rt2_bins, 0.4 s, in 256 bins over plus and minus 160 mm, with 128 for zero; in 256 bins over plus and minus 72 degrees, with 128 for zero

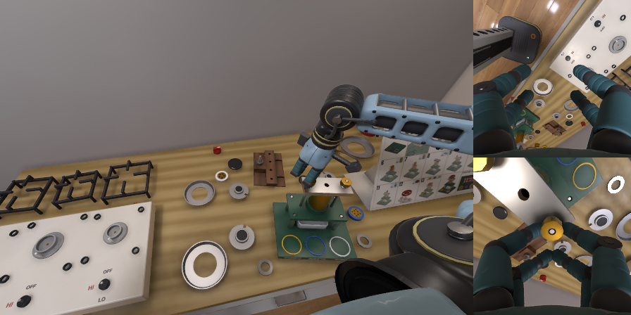R 344 -369 232, 8 2 -100, -31 95 0, 19, tips 18 -17 130, 19 18 131, -19 6 126, -19 -6 126. L 303 240 424, 0 0 -100, 94 33 0, 49, tips 19 33 131, 19 -33 131, -19 -33 131, -19 33 131. Base. Head -29 46. Camera 123 -40 668, 61 -33 -72, -48 -88 0

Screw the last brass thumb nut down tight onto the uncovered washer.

0 125 117 128 128 128 45 242 128 117 132 128 145 136 128 136 132 128 120 132 128 128 128 128 128 128 141 128 128 128 128 128 128 128 128 128 128 128 128 128 128 128 128 128
